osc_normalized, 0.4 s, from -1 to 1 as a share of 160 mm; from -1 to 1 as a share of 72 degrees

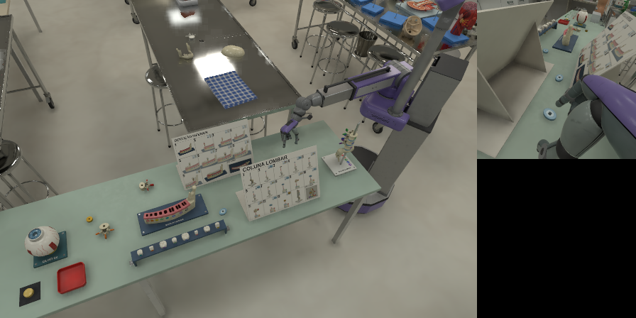R 343 709 153, -40 22 -89, 54 84 -3, 35, tips 15 10 122, 15 85 123, 7 36 86, -9 32 78, -18 32 70. Base. Camera -82 1839 1390, 36 -53 -76, -81 -59 3

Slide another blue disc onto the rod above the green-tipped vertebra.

[0.284, 0.202, -0.247, -0.008, -0.005, -0.195, 0.24, 0.000, 0.000, 0.000, 0.000, 0.000, 0.000, 0.000, 0.000, 0.000, 0.000, 0.000, 0.000, 0.000, 0.000, 0.000, 0.000, 0.000, 0.000]
